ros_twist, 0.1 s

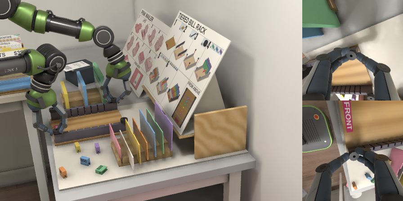R 386 -65 62, 22 -1 -98, 97 -2 22, 14, tips 0 -15 144, 12 14 146, -12 18 146. L 616 103 61, -20 11 -97, 85 -47 -22, 13, tips 0 15 144, 12 -15 146, -12 -15 146. Base. Camera 352 -1324 691, 25 88 -41, 95 -29 -5

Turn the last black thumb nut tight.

right_twist: {linear: {x: 0.005, y: 0.005, z: 0.000}, angular: {x: -0.02, y: -0.04, z: -2.12}}
right_gripper: {position: 0.000}
right_thumb: {thumb_x: 0.000, thumb_y: 0.000, thumb_z: 0.000}
right_index: {index_x: 0.000, index_y: 0.000, index_z: 0.000}
right_middle: {middle_x: 0.000, middle_y: 0.000, middle_z: 0.000}
left_twist: {linear: {x: -0.008, y: 0.003, z: 0.001}, angular: {x: 0.01, y: 0.01, z: -2.09}}
left_gripper: {position: 0.000}
left_thumb: {thumb_x: 0.000, thumb_y: 0.000, thumb_z: 0.000}
left_index: {index_x: 0.000, index_y: 0.000, index_z: 0.000}
left_middle: {middle_x: 0.000, middle_y: 0.000, middle_z: 0.000}
cmd_vel: {linear: {x: 0.000, y: 0.000}, angular: {z: 0.00}}
